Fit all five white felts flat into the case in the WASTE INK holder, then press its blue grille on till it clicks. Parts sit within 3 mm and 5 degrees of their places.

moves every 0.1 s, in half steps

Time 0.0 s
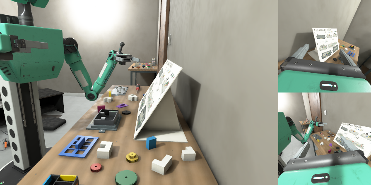C515 R406501411555507583583485446110e323572384 L485518524557507418418495443110e404591588

R498498501 L498498501
B501497502
B504490508
B508479516
B512469524
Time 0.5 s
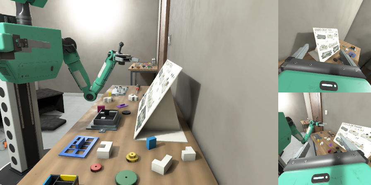C515 R409501408552507585585485449110e326572379 L484519523560506420420495440110e402591585

B515460531
B518453537
B521448542
B524444545
B525441547
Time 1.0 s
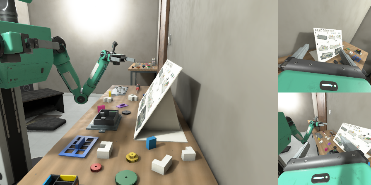C515 R423501391538507592592486463110e344572352 L479518517572507430431495428110e389591566

B524440547
B524440547
B523443545
B521448542
B518454536
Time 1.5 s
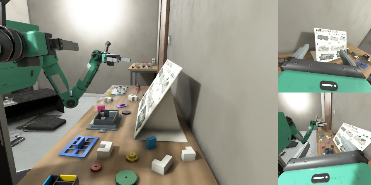C515 R439501376523506597596486478110e370572323 L475518509582507443443496418110e378591542

B515461531
B512470524
B508480516
B504490508
hold
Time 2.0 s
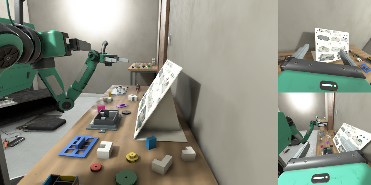C515 R449501370515507599598486486110e384572312 L474518506586507449450495414110e374591531

hold
hold
hold
L497500499
L487504500503504501500
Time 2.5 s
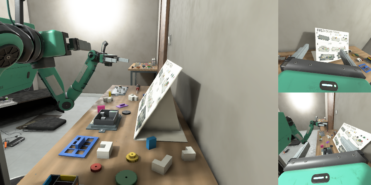C515 R449501371516507599598486485110e384572312 L473519506586507449449496414110e374591531

L476510502505510502500
L472516503511524508500
L476522502518534513500
L487526500527538517500
L496530500532536521460
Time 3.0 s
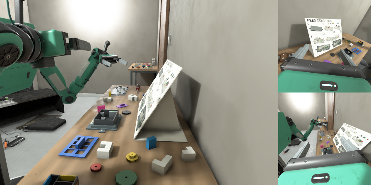C515 R449501371516507599598486485110e384572312 L468525506568526431428502430110e372585546

L504534503536530524460
L511538503539524527460
L517540507542516532460e555424564
L523544508543508534472e559426550
L526548511542500532500e558432537
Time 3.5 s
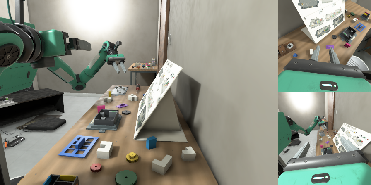C515 R449501371516507599598486485110e384572312 L473537508542568440417503444034e385565564

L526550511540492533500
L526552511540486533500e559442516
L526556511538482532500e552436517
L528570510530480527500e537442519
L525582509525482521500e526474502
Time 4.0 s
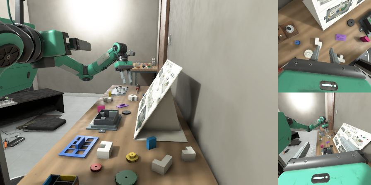C515 R449501371516507599598486485110e384572312 L482555511525593473426500433034e399548571

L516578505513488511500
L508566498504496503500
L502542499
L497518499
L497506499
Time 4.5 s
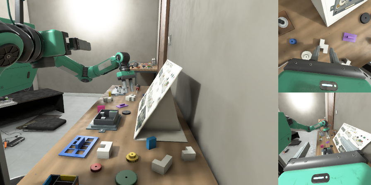C515 R449501371516507599598486486110e384572312 L484568511523595477428500430034e398550569

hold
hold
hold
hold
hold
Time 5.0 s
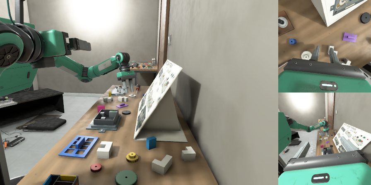C515 R449501371516507599598486485110e384572312 L484568511523595477428500430034e398550569

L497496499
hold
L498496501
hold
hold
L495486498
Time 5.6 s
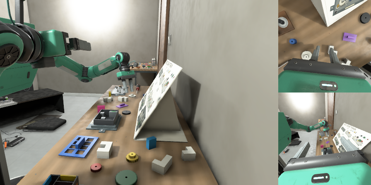C515 R449501371516507599598486486110e384572312 L484567511523595477428500430034e398550570

L489476497
L468470490500498500500
L447472481
L436486478501498502500
L439502480501498502500
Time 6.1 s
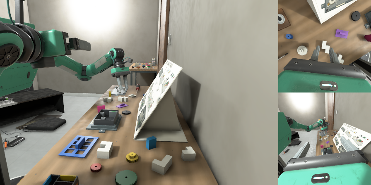C515 R449501371516507599598486486110e384572312 L474562508523595478429500429034e395548573

L459512488
L481514494
L495508498
hold
hold
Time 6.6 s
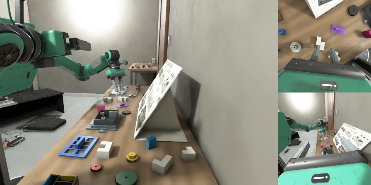C515 R449501371516507599598486485110e384572312 L468564506522595478429500429034e391549574

hold
L497508504
L498518505e492510498
L498526510500498500500e486512499
L498530513
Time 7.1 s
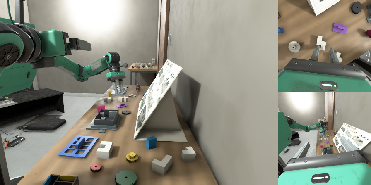C515 R449501371516507599598486486110e384572312 L468568507522595478430500429034e389550574

L497526511
L497520506
L497518504
L498518501
L498516501
